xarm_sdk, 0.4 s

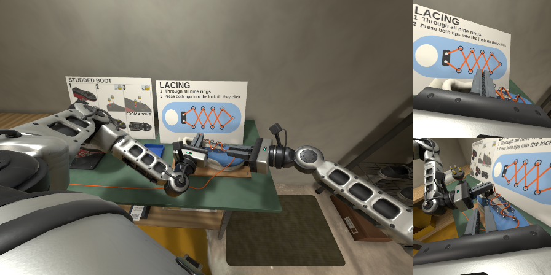R 419 111 166, -4 95 -32, 100 2 -7, 12. L 445 249 148, 98 19 0, 19 -98 0, 3. Base. Head 28 45. Camera 111 39 531, 63 34 -70, 48 -88 0
right.set_servo_cartesian([419.3, 110.6, 166.5, -167.9, -71.1, 79.9])
right.set_gripper_position(95)
left.set_servo_cartesian([444.8, 248.7, 148.0, -11.6, -89.8, -157.2])
left.set_gripper_position(26)
base.move(0.0, 0.0, 0.0)
head.move(28.5, 44.7)

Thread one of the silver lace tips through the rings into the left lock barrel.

right.set_servo_cartesian([419.6, 110.5, 166.5, -167.9, -71.1, 79.9])
left.set_servo_cartesian([444.7, 248.7, 149.1, -179.6, -89.7, 10.7])
left.set_gripper_position(0)
